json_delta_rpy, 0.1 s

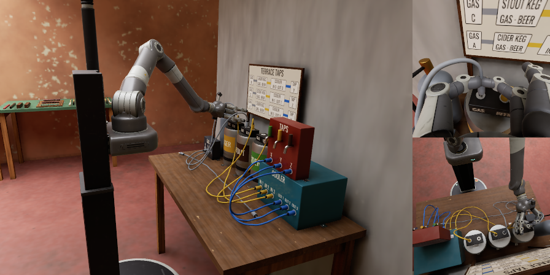R 763 335 336, 97 10 -24, 10 -99 -2, 0, tips 0 -10 157, 30 95 176, 0 7 160, -30 99 174. Base. Camera -150 -1258 696, 40 87 -28, 91 -41 2

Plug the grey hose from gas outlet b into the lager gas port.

{"arm": {"position": {"x": 0.6, "y": -0.6, "z": 4.2}}}
